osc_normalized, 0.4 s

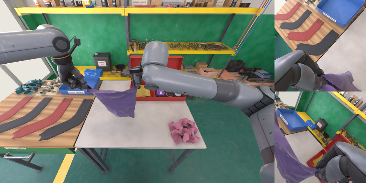R 525 3 1142, 1 4 -100, 95 32 2, 0, tips 17 45 123, 24 53 126, 6 42 122, -14 43 56. L 519 256 1146, -11 -58 -81, -13 -80 59, 0, tips 19 -46 123, 24 -55 126, 6 -40 120, -14 -43 57. Base. Head 0 42. Camera 134 0 1461, 74 0 -67, 0 -100 0

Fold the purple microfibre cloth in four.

[-0.003, -0.003, 0.032, -0.047, 0.000, 0.017, 1.00, 0.000, 0.000, 0.000, 0.000, 0.000, 0.000, 0.000, 0.000, 0.000, 0.000, 0.000, 0.000, -0.011, -0.010, -0.026, -0.021, 0.011, 0.014, 1.00, 0.000, 0.000, 0.000, 0.000, 0.000, 0.000, 0.000, 0.000, 0.000, 0.000, 0.000, 0.000, 0.000, 0.000, 0.000, 0.000, 0.000]
